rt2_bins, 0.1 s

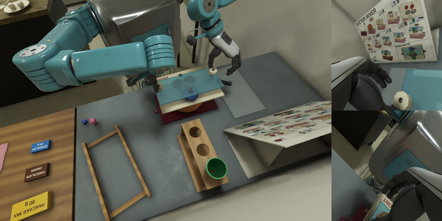R 383 -124 176, 1 0 -100, -98 17 -1, 53, tips 15 10 125, 24 77 125, 6 77 125. L 477 121 176, 0 0 -100, -82 -57 0, 52, tips 14 -10 124, 24 -77 125, 7 -77 125. Base. Camera 741 -244 603, -46 20 -87, 52 85 -8

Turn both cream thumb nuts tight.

0 124 132 128 128 128 128 140 128 130 127 128 128 128 128 128 128 134 129 128 128 128 128 139 128 127 128 128 128 128 128 128 128 128 128 128
